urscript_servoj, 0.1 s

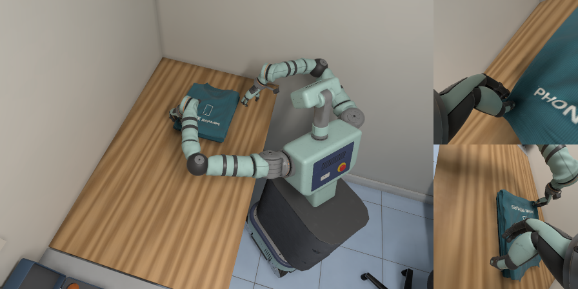R joints 120 37 -67 95 122 -90 28, 501 77 932, 11 -24 -97, 13 97 -22, 44, tips 13 11 104, 18 67 105, 3 68 105. L joints 77 91 -47 97 98 -92 90, 614 434 867, -5 -9 -99, -84 -54 9, 1, tips 15 -34 103, 19 -47 105, 4 -48 105. Torso joints 89. Base. Camera -257 792 2061, 46 -32 -83, -51 -86 5
servoj([2.1031, 0.6400, -1.1639, 1.6510, 2.1379, -1.5701, 0.4802]) # right
rq_move(116) # right
set_thumb([0.013, 0.011, 0.104]) # right
set_index([0.018, 0.067, 0.105]) # right
set_middle([0.003, 0.068, 0.105]) # right
servoj([1.3467, 1.5966, -0.8194, 1.6867, 1.7130, -1.6024, 1.5654]) # left
rq_move(251) # left
set_thumb([0.015, -0.034, 0.103]) # left
set_index([0.019, -0.047, 0.105]) # left
set_middle([0.004, -0.048, 0.105]) # left
set_torso([0.089])
set_base([0.000, 0.000, 0.0000])

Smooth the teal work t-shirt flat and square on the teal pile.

rq_move(115) # right
set_index([0.018, 0.068, 0.105]) # right
servoj([1.3490, 1.5843, -0.8199, 1.6661, 1.7064, -1.6004, 1.5539]) # left
rq_move(255) # left
set_thumb([0.015, -0.049, 0.097]) # left
set_index([0.017, -0.035, 0.100]) # left
set_middle([0.003, -0.043, 0.102]) # left
set_base([0.000, 0.000, 0.0003])
